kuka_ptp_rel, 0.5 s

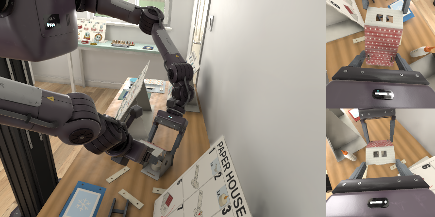R joints 69 68 -104 109 -24 6 54, 449 -149 874, 25 64 -73, 94 -35 1, 87. L joints 78 17 -117 67 -33 33 -139, 492 -37 828, -22 -60 -77, -94 34 0, 87. Torso joints 779. Base. Camera 567 -612 1280, -12 88 -46, 98 18 8

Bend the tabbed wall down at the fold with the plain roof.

R: PTP_REL {A1 -4.97, A2 -7.59, A3 -1.60, A4 -7.88, A5 6.24, A6 0.01, A7 -1.72}
R: GRIP(82.1)
L: GRIP(82.1)
